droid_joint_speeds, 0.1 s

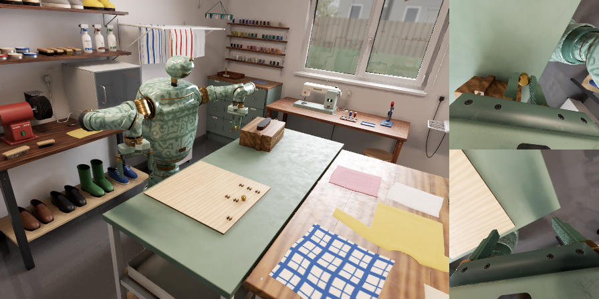R joints 128 81 -105 91 -132 129 -25, 432 -527 174, 1 0 -100, -21 -98 0, 110. L joints 114 53 -87 124 145 -118 34, 397 205 169, 0 -2 -100, -98 -21 0, 22. Torso joints 286. Base. Camera 1303 -1119 757, -54 73 -42, 78 62 7

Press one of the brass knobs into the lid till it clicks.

[0.00, 0.00, 0.00, -0.01, 0.00, 0.00, 0.00, 0.00, -0.03, 0.78, 0.04, -0.11, 0.10, -0.34, -0.67, 0.87, 0.000, 0.000, 0.000, 0.00]
